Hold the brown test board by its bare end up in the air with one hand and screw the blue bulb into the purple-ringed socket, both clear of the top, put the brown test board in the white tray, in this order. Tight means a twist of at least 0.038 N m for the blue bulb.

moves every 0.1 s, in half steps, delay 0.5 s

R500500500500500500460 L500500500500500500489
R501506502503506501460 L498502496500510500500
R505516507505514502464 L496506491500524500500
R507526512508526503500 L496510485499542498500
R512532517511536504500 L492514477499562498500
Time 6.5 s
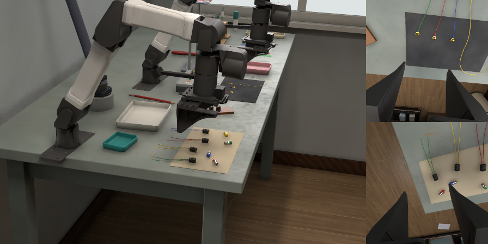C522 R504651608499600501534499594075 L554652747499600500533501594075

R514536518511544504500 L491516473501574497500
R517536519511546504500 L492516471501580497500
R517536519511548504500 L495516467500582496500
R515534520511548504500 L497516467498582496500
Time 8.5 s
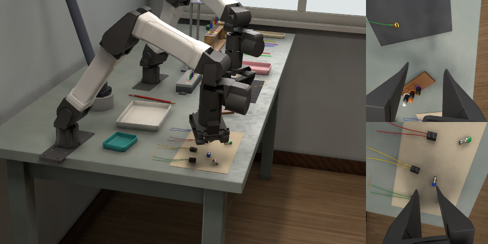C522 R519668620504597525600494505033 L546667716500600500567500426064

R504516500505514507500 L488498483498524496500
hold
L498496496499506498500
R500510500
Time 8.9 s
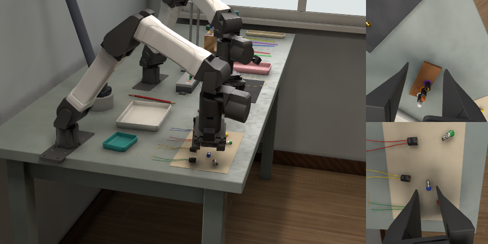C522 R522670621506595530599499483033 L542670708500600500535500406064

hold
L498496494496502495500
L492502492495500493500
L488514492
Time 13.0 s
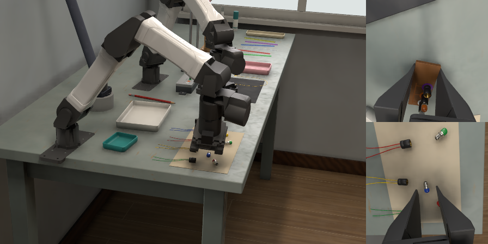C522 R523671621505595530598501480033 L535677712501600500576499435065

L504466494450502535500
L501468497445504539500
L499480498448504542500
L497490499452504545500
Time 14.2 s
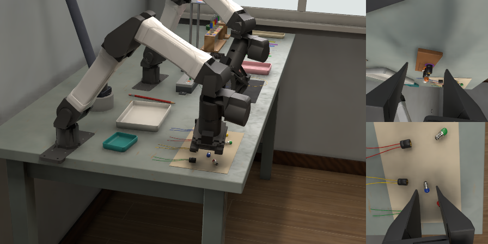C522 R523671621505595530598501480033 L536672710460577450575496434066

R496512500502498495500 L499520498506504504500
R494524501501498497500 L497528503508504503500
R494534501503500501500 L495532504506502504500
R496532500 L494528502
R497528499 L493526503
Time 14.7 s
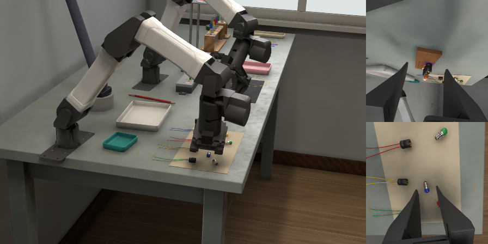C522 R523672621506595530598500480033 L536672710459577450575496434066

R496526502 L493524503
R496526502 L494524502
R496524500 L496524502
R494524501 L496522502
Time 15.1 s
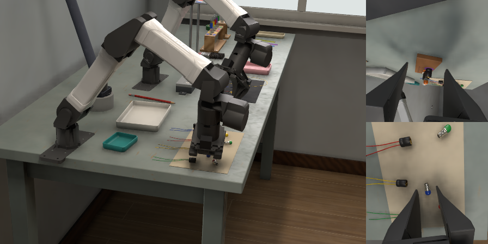C522 R522676621506595531598500480033 L536675710458577452574499433066

hold
hold
R496520500502500504476 L494518502503502501460
R496514500501500502500 L494516502503502503460
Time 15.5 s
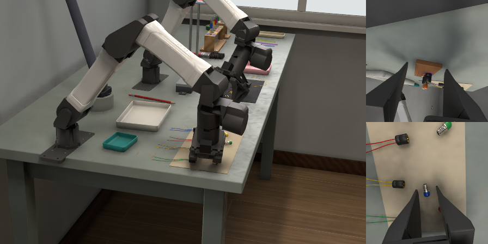C522 R522677621507595531598499480032 L536677710458577453574499433066

L495516504503502503460
L493514505503500503460
L493514503503502503490
L493516503503502503490
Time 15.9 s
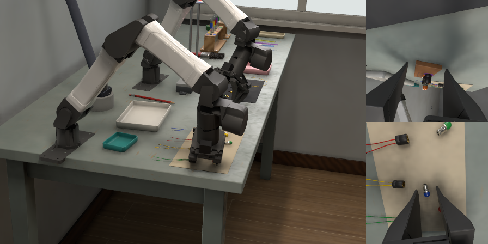C522 R522677621507595531598499480032 L536677710458577452574499433062

R496514500499500503497 L493516505503500503490
R496514500499500503506
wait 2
R501478497497500499500 L498490501502502499500
R506442498498496494500 L503464497500500496500
R510406509496482480500 L506440493502498495500
R514386522494462461500 L509422485504492494500
R514392533493446449500 L510420474507484491500
R510412539492438447500 L510428463512474488500
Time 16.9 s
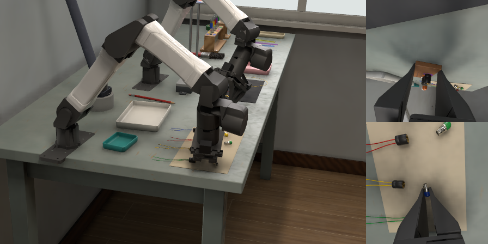C522 R522677621507595532598499480010 L536677710458577452574499433041

R508430538490436446500 L504442459515466489500
R507438536487436445500 L503454457516460491500
R502444534484436444500 L500460454514458492500
R500450535483436444500 L498460449509458492500
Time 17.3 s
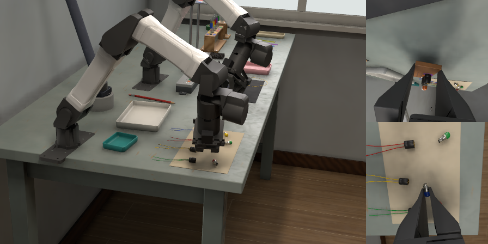C522 R523665623513594531599488493010 L536671710460579454576501435041

R501452532481436445500 L498458444504456489500
R502452530481438445500 L497456442500456489500
R502452530478438444500 L495454439496454491500
R502454530477440442500 L491450439494454492500
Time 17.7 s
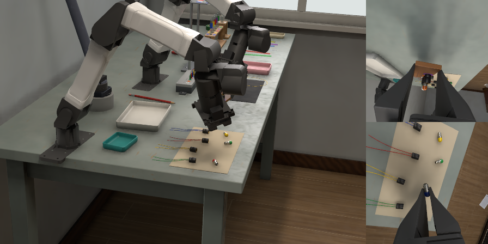C522 R524654629530589533587460529010 L537663704472585456587504451041

R504454531476442443500 L488450438491456493500
R506456530473442442500 L485448435484456494500
R506454530472444440500 L484448433482456494500
R506452528470444441500 L483446431479456496500
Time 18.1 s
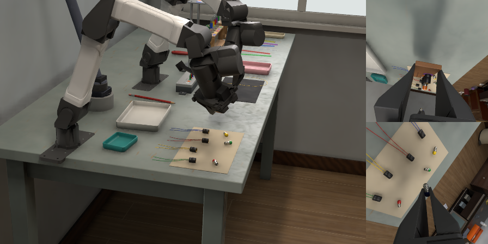C522 R525646633543582537555443562010 L535659696486589456597503476041

R506450528470446441500 L482444432478458499500
R506450530468446440500 L481440430476460499500
R507450532468448440500 L478436429474460500500
R510450533468450440500 L474434430472462501500
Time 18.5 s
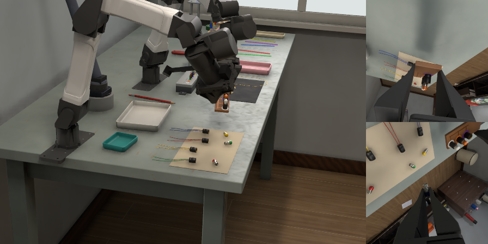C522 R526639638556571543505445583010 L532654686501587451600502506041

R515452535469456444500 L475438437472466501500
R518460536474462450500 L480444443472470501500
R525478533484476468500 L487452455478476499500
R528496525491490484500 L493458464482484499500
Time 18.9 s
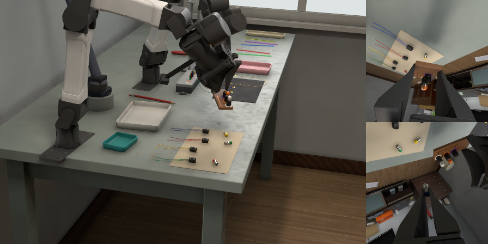C522 R527632641563560549468463587010 L528649677511584446596504527041

R522504517
hold
R511506504
R508502503500500500500
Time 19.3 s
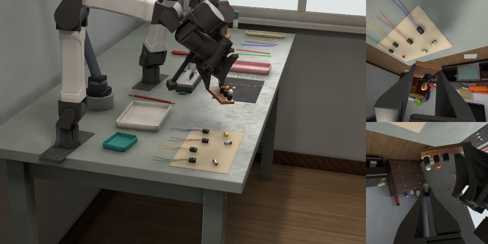C522 R530625646567550555441492580010 L524644668520578441589511545041

R506502504
R500510511505500496500
R495520519508500494500
R491536524511500495500
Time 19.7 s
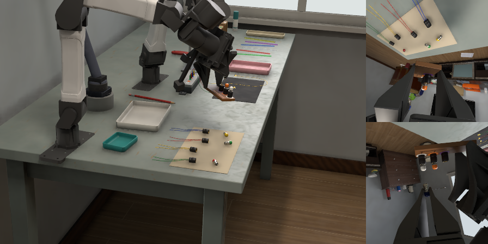C522 R533626649568548555439496579010 L523642666522577440586513549041

R488542523509500496500
R491546519
R494548516506498498500
R494546511
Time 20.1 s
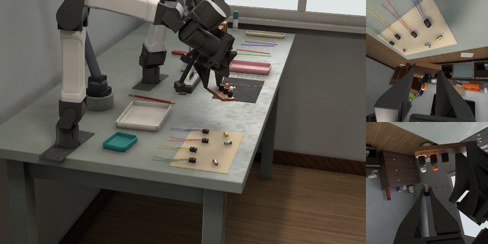C522 R533626649569547556439496579010 L523642666522577440586513549041

R495542509503498501500
R497532508
hold
hold
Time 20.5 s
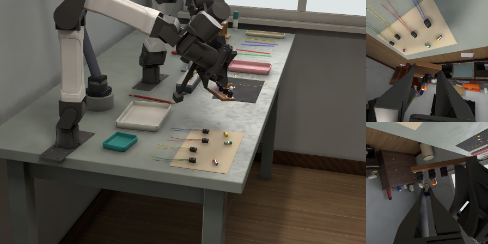C522 R532636652569544557440492579010 L523642666522577440586513549041

hold
L502478488486498493509
L499480494481498491500
L500478496472496486500
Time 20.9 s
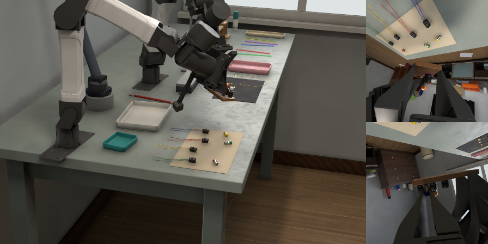C522 R532639653570541558439494579010 L523642666523577440586513549041

L498474496463496481500
L500472496458496479500
L502470495456496478500
L502466495454496479500
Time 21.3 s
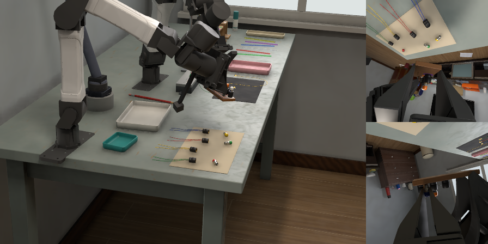C522 R532639653570542558439494579010 L523642666524576439586513550041

L502464495453494477500
L502460495453494477500
L503458497453494477500
L503458497453496477500
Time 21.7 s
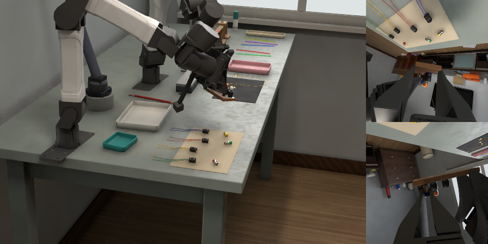C522 R532639653570542558439494579010 L523642666531563429586513549042

L503458497452496475500
L502466495457496477500
L502472495463496479500
L504472494469496483500
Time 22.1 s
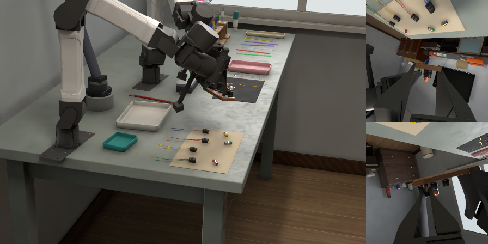C522 R532639653570542558439494579010 L523642667539541418586514548042

L504472494475498487500
hold
hold
hold
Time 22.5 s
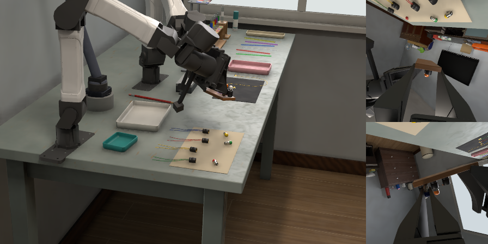C522 R532639653570541558439493579010 L523643667543524413587514547042

L504478494489498494500
hold
hold
R495486513491500499500 L502482495494500496490
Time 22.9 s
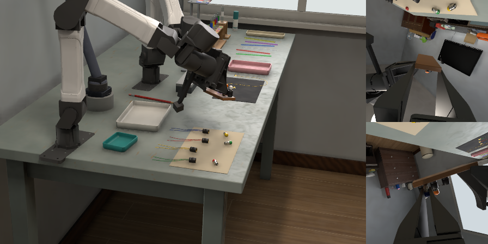C522 R532639653570541558439493579010 L523642668545515412587515547042

R494452522483498492500 L502488495
R488436533480498489500
R487434540484500489500
R490462548
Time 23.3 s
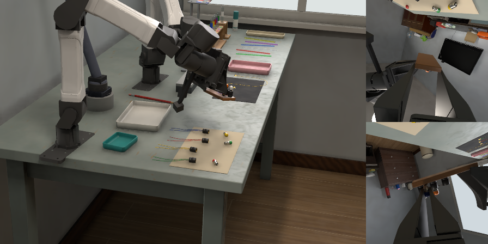C522 R532639653570541558439493579010 L523642668545514412587515547041

R497492549497500497500
R511502541
R520500531499500498500
R521502519
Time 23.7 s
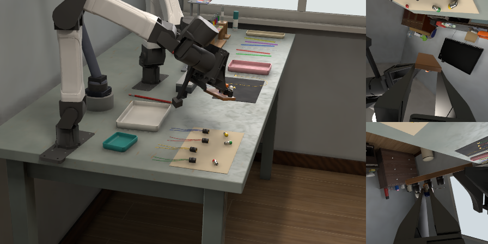C522 R531635657570545555438500578010 L523642667545513412587515547041

R516500511
hold
hold
R502494499503506492500
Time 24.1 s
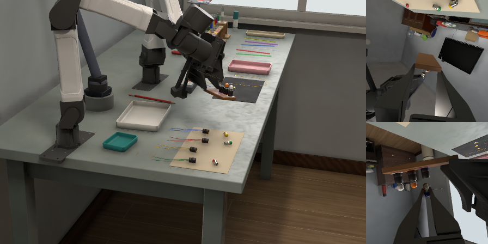C522 R530632664571545554438503578010 L523642667545513412587515547041

R498494496504508489500
R496500495
R497506497
R499512498500502500500 L501492497497500497500
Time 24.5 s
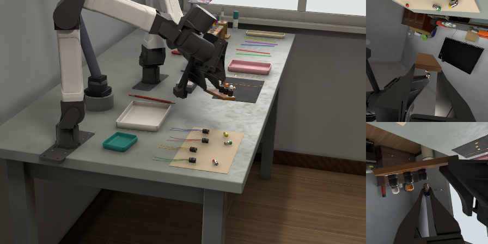C522 R532633665571546554438503579010 L523642667545513412587515547041

R499516498
R500520496
R501522497
R501520497501500502500
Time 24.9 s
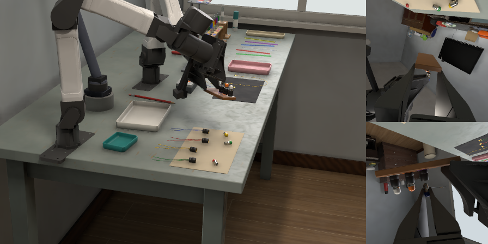C522 R532634664574543552441504580010 L523642667545513412587515547041

R501520497 L500490496
hold
hold
R503506497500502500510
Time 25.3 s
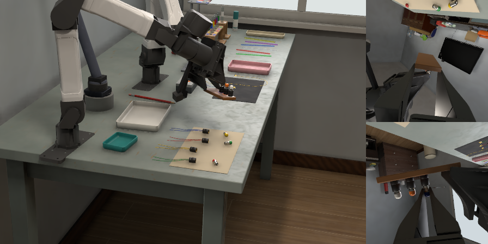C522 R532636664574542552441505580010 L523642668545513412587514547041

R507492497499502498500
R506478498501500497500
R503466497500500496500 L499490492497500497500
R505470487491500504500 L498496479500496496500
R504482470480502513500 L497502462504492494500
R497488451464500522500 L491502443509488490500
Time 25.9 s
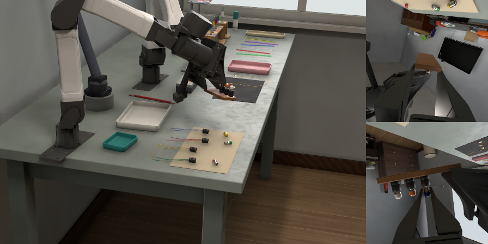C522 R532635664574541552441505580020 L523642668546513412587514547041

R487496438452496531500 L482500434512486486500
R474506435448490540500 L471498432513482484500
R463514435444486546500 L463502433513482484500
R451518443444480548500 L453504435514482481500
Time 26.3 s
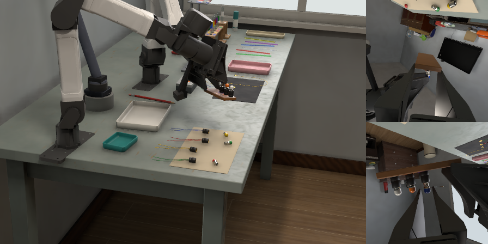C522 R532633663573544551440506580020 L523643667547514413586513549041

R446518449446474547500 L447508442514482481500
R445516458452472545500 L444506450512482482500
R449514467460472539500 L448504459511486484500
R458510479470478530500 L457498471508490488500
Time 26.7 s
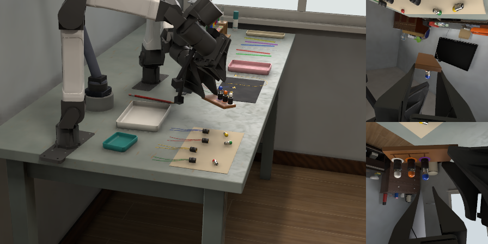C522 R528633653559572537434516573020 L519645656557518420581502558041

R469508483479484522500 L469496478505492491500
L481496486
R494502496494494507500
hold
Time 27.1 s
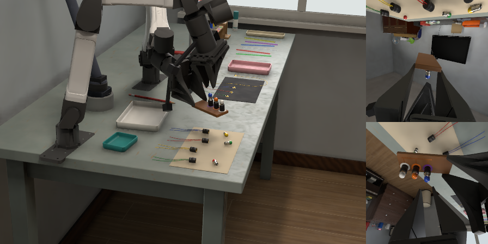C522 R520636646536591521422517560020 L511647648565518427575490565041

hold
R500504496497500499500 L499494494
R499508492497500497500
R498514490
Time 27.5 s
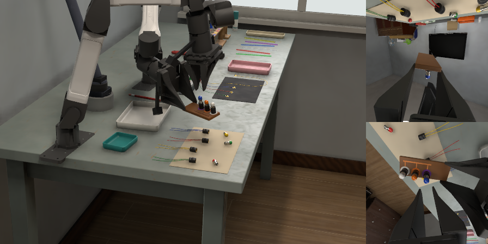C522 R515637643523596514415513552020 L506647646569518430572485567041

R497516493497500497500
R499514494
R502512495498502496500
R502512499
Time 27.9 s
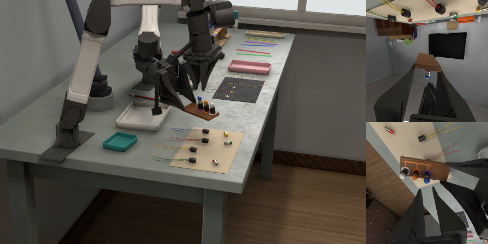C522 R515637642523596513415513551020 L506647646569518430572485567041

R501510502
R500506500
hold
hold
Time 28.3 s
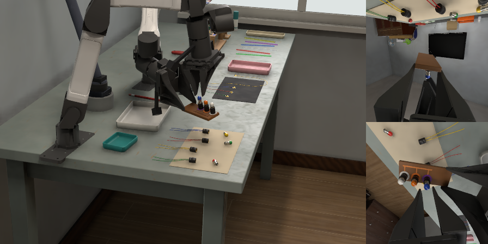C522 R515641642523597512415514551020 L506647646569518430572485567041

R499496498499500498500
hold
R500496500499502498489
R502498499503514501500
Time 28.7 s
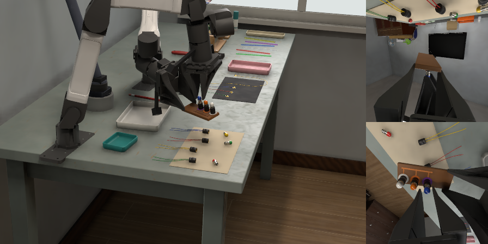C522 R515643642523597512415514551020 L506647646569518430572485567041

R502500499507532506500
R504500500516564511500
R504500500522594515500
R504500500526614515500
R504502500529622516500
R502506499529626516500
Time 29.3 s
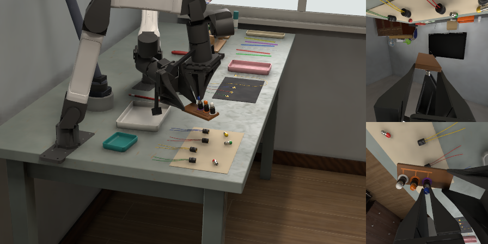C522 R515643642523597512419512557010 L506647646569518430572485567041

R502508499529628518500
R502500499529626516500
R500492500530626513500
R500492500529624512500
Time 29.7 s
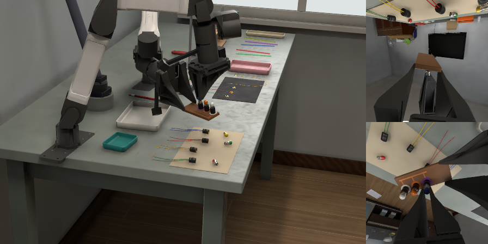C522 R516643642522597511474495596010 L506647646569518430572485568041

R499492498531624511500
R499492498531626511500
R499492498532626513500
R499492498532624513500
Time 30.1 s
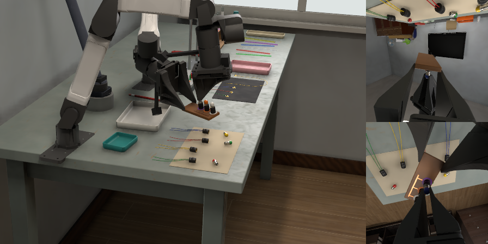C522 R516643641522597510547480586010 L506647646570518430572485568041

R500492500531624511500
R501492502528616510500
R500494504525602509500
R501494502518568506500
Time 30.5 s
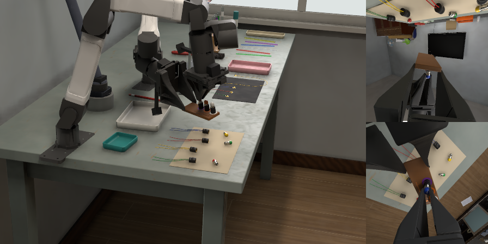C522 R516643641522597510593476527010 L506647646570518430572485568041

R501494502509532501509
R504498500499492498500
R506500498491460495500
R508500503483422492500
